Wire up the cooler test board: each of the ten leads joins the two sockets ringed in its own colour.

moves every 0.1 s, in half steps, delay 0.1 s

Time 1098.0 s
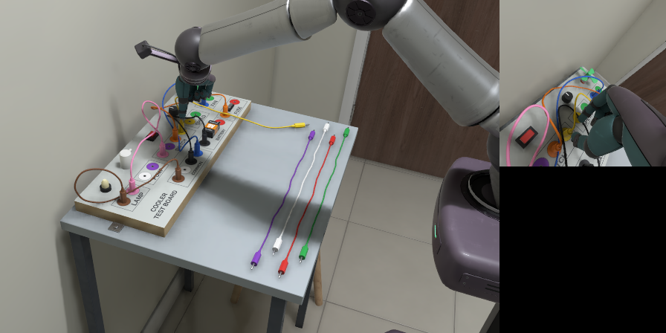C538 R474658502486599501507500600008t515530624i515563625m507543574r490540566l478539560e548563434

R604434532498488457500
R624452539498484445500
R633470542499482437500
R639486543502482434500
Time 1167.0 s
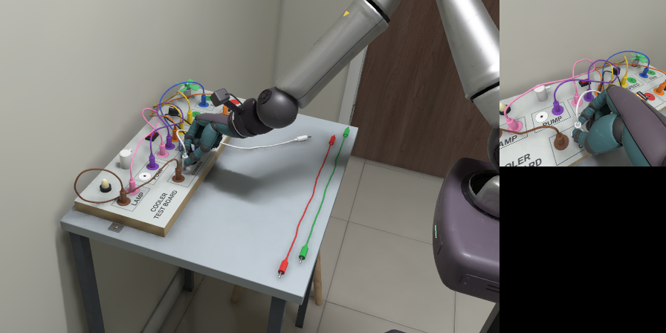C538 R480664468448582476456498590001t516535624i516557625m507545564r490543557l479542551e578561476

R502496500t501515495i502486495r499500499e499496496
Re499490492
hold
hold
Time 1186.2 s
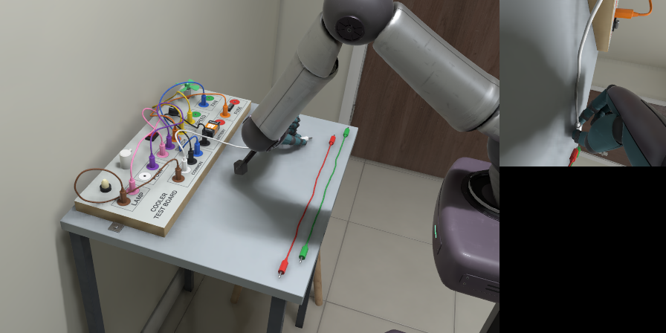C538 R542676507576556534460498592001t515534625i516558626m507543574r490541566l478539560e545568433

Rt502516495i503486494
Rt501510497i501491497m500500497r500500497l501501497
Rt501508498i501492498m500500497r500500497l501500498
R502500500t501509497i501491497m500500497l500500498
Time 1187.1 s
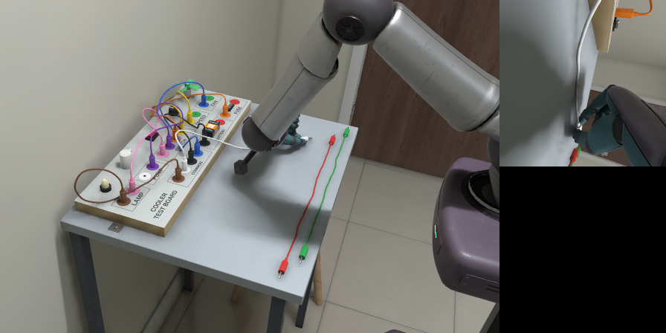C538 R542676507576556534460498592000t515535624i516557625m507544566r490541559l479540553e545568433

R502460500r499501500
R498432500
R493408495498502502500
R474384486494502513500
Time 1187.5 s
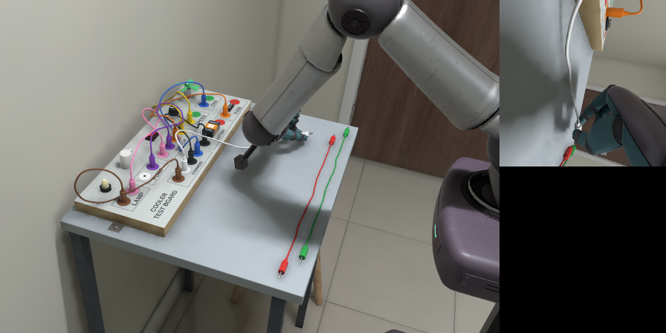C538 R542673507576556534460498592001t515535624i516557625m507544565r490542558l478541552e547564432

R455372475488504527500
R429378461481504546500
R410396452475506559500t501507498
R395418444472506569500t501508498i501492498r500501499
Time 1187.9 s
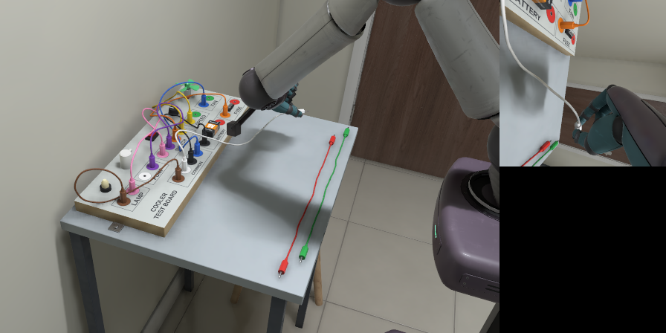C538 R535653504569567529462498592001t515535624i516557625m507545565r490542558l478541552e559550430

R387436441471506573500t501506498i501494498
R382450436471506575500
R380462434473506575500e544474506
R380472434473506575500e532482505
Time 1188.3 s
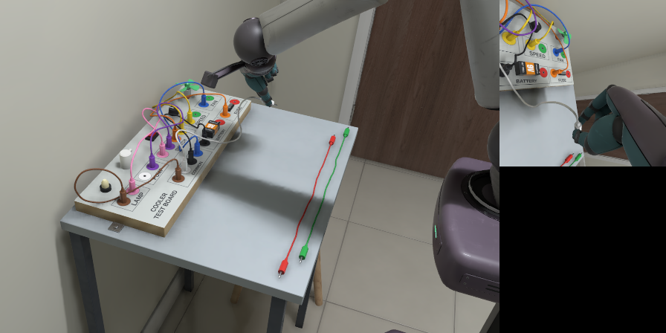C538 R519643495543589517465499594001t515535624i516557626m507545564r490543557l478541552e571540429

R379480431473506575500t501508498i501493498
R379488431473504575500t501507498i501494498
R379496431475504575500t501508498i501492497l500501500
R379504431477504573500t501509498i501490497m500500499r500500499l500501499
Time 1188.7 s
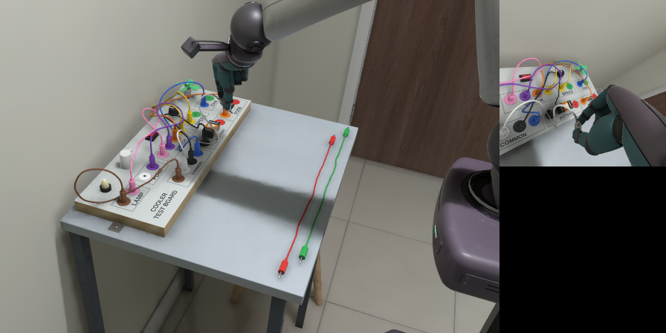C538 R495639482498600499469500595001t515535624i516557625m507545565r490543557l478541552e575538429

R381514432477506571500t502511497i502489496
R390526437480504564500t502513496i502488496
R405538443484504552500t502514495i503487495m500500499
R431550457491502533500i502487495
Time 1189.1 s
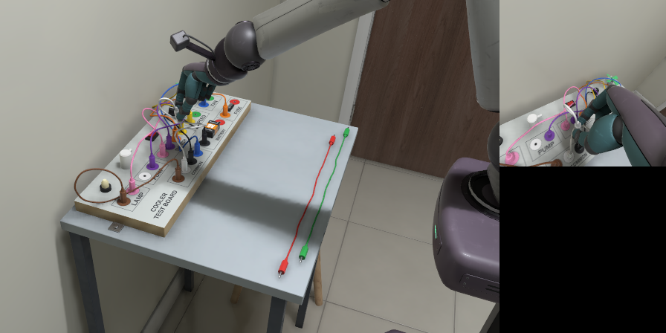C538 R473640470459590487472500596000t515535624i516557625m507545564r490543557l478542551e569541423

R457552473
R481538489t501511497i501489496r500501499
Rt501507498i501493497
Rt501505499i501495498m500500501r500500501
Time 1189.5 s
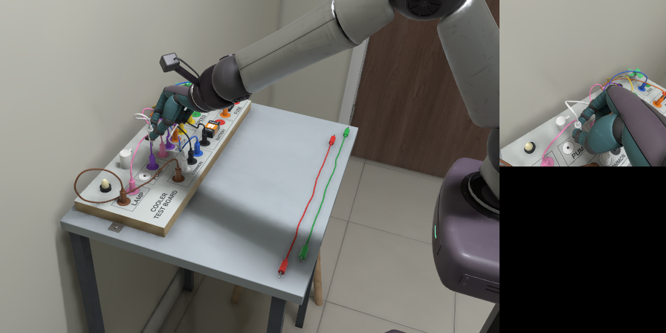C538 R463647464447583484472501596000t515536624i516557625m507545563r490543557l478542551e559550411

Rl501500501
Rr500499501l501499501
Rm500500501
hold
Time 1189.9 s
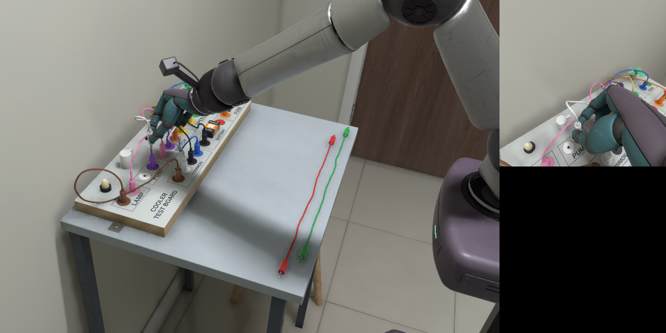C538 R463649464447583484472500596001t515535624i516557625m507545564r490543557l479541552e558551410

hold
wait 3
R494498489498500502500
R485500480
R481516475495500503500
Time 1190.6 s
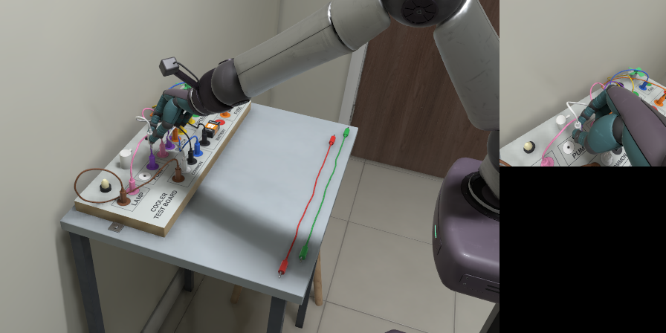C538 R463649464447583484472500596001t515535624i516557625m507545565r490542557l479541552e558551410

R485536480
R492554489
R499562496
R500558500
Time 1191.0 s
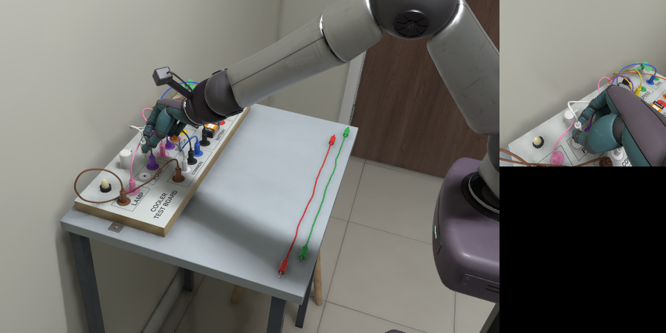C538 R460652461446582483472502596001t515535624i516557625m507545565r490542557l479541552e554555407

R504548503
R502532500
hold
R502504500t501507498i501493498
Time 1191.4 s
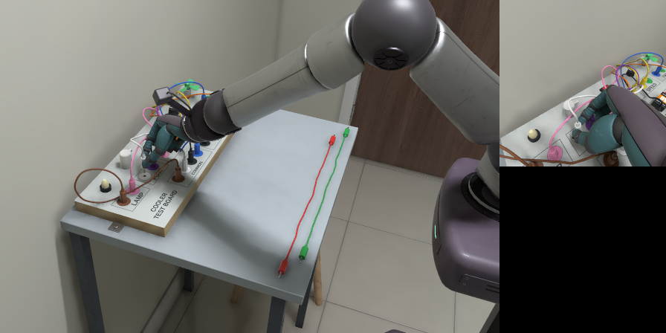C538 R460662460446582483472502596001t515535624i516557625m507545565r490542557l479541552e549562402

Rt501506498i501494498
hold
hold
Rl500500501
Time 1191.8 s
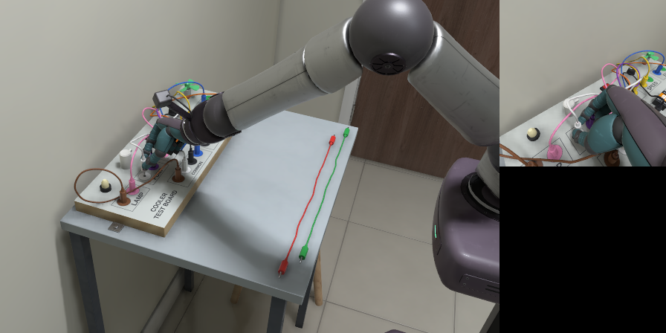C538 R460663460446582483472502596001t515535624i516557625m507545565r490542557l479541552e549563401

Rt501507498i501493498
hold
R504500501l500500499
R504502501i501492498m500500499
R504506501
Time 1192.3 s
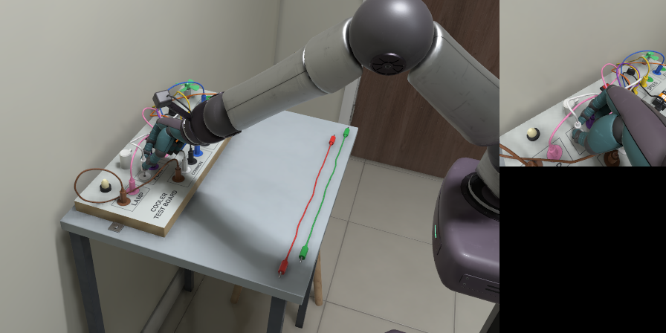C538 R460663460446582483472502596001t515535624i516557625m507545565r490542557l478541552e549563401

R502508500
R502508500
R502510500t500509498i501491497r500501499l500501500
R504512501t501511497i502490496
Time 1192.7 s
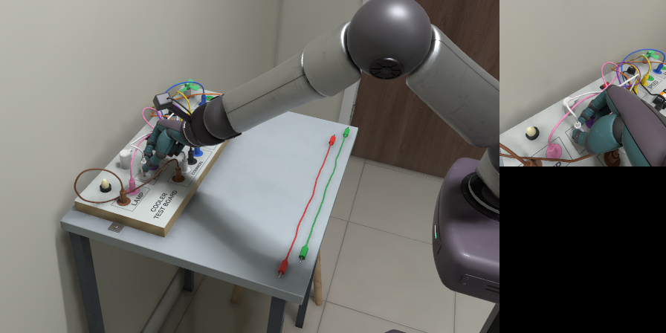C538 R460664460446582483472502596001t515535624i516557626m507545564r490542557l478541552e548564401

R504512501t501513496i502488495
R504512501t501515495i502486495m500500499l501500499
Rt502516494i502485494
Rt502518494i503483494r500500499
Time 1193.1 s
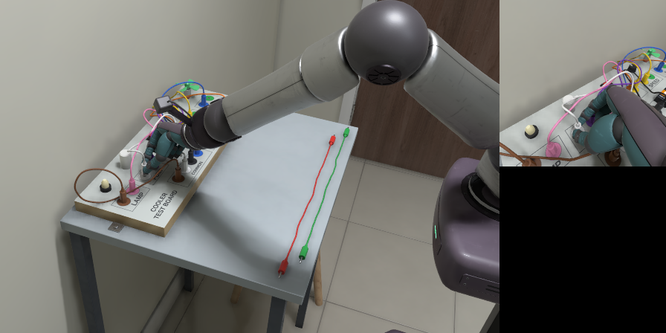C538 R460665460445582483472502596000t515535624i516556625m507545563r490543557l478542551e548565400

R504506501
Ri503483493
hold
hold
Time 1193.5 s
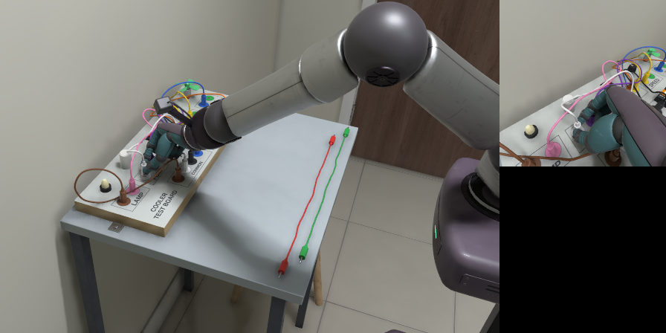C538 R460666460445582483472502596000t515536624i517556626m507545563r490543556l479542550e547566399

Rt502516495i502485494m500500501r500500501l500500501
R502502500t501508497i500493497m499499505r500498503l500499503
R502500500t500499499i498502499m499499506r500499505l501498507
R502500500501500496500t500495500i498506500m500498508r500499505l500498505
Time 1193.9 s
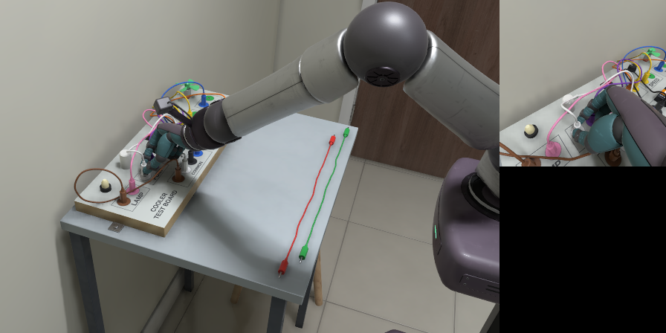C538 R460666460445582483472502596000t515536624i517557625m506544566r490542558l479541552e547566399

R500496502505500482500i498506500m500500504l500499504
R496486501509500467500t500496501m500500502r500500502l500499503e520448608
R491474503514500458500t500499500i499503500m500500502r500500502l500500504e523448631
R490466502515498452500m500500502e517468618
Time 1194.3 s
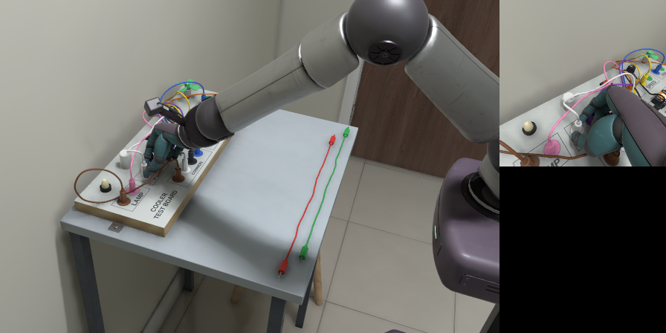C538 R460666460452587485473502596006t515531624i515562625m506543571r490541562l479539558e548562406

R490466501518498450500i499502500m500500502r500500502l500500501e504494585
R490470497516498450500i500499500m500501502e490514553
R496482497510500463500r500499501
Rr500499501
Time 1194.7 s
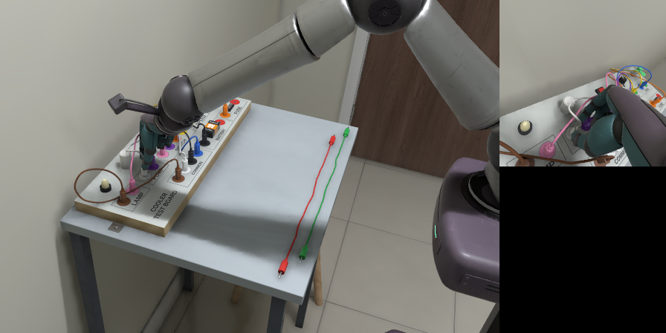C538 R459662460481598494472500596007t515531624i515564625m507543574r490541565l479539560e550559422

hold
hold
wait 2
R500500500t500503500i501496500
hold
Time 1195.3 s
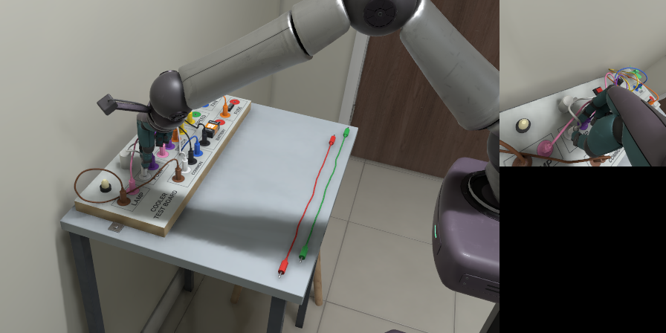C538 R459661460486599495473501596007t515531624i515563625m507544575r490540566l479539560e549560424

Rt500503500i501495500
Rt500503500i500496500
Rt500503500i500496500
R502500500t500503500i500495500
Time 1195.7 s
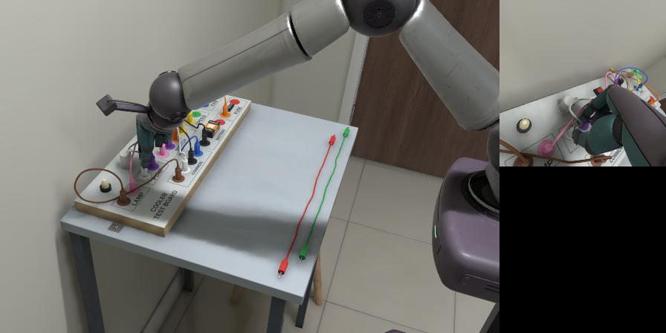C538 R459661460486599495473501596002t515534624i516558625m507544575r490540566l479539560e549561424

R502506500t500503500i501495500
R504512501t500504500i501495499
R504512501t500504499i501495498m500500499l500500499
Rt500509498i501491497m500500497r500500498l500501498
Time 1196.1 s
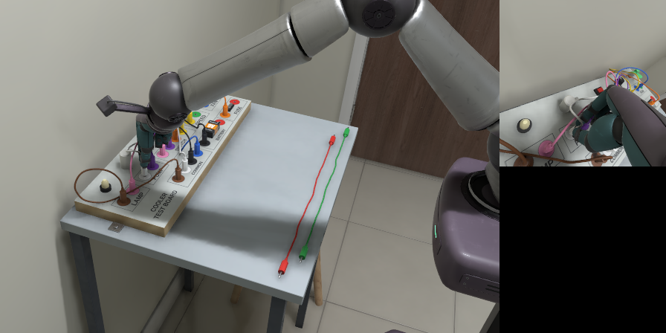C538 R459662460486599495473501596000t515537625i517554626m507544575r490540566l479539560e548561423

Rt501513496i502487496r500500497l501500497
Rm500500497l501501497
Ri502487495m500500497r500500497
Rt501513496i502487495m500500497r500500497l500500498
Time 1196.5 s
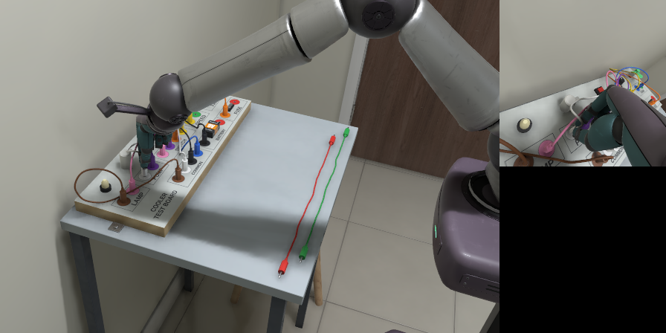C538 R459662460486599496472500596000t515537625i517553626m507544571r491540563l479539557e548561423

R504508503m500500497l500500498
Rm500500497r499500497l500500498
R503510505
R504518503m500500497r500501497l500501498
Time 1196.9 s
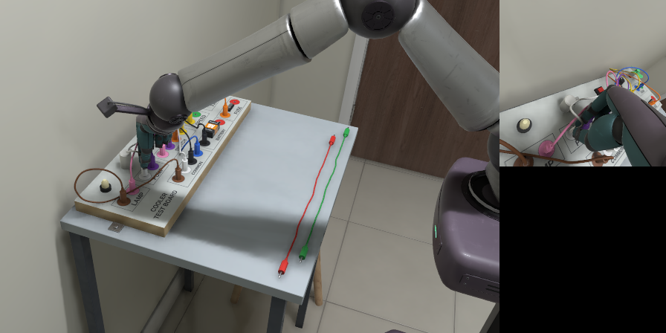C538 R459662460486599496472500596000t515537625i517552626m507544568r490540560l479540554e548561423

R504524503
R504530501m500500497r500501498l500501498
R504528501
R504534501
